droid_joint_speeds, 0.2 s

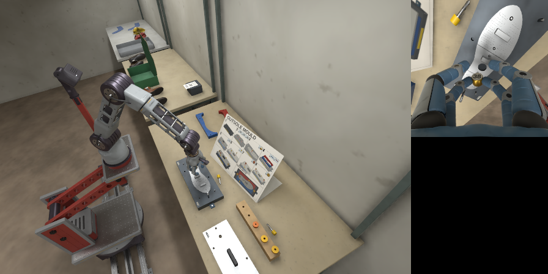R joints 44 31 105 8 46 99, 694 -348 103, 4 11 -99, -85 -52 -9, 33, tips 18 -25 146, 18 24 146, -18 12 147, -18 -22 149. Torso joints 378. Base. Camera 529 -1063 1035, 23 68 -69, 90 -42 -11

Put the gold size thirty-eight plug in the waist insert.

[0.30, 0.23, -0.31, 0.82, 0.59, -1.52, 0.74, 0.000, 0.000, 0.000, 0.000, 0.000, 0.000, 0.000, 0.000, 0.000, 0.000, 0.000, 0.000, 0.000, 0.000, 0.000, 0.00]
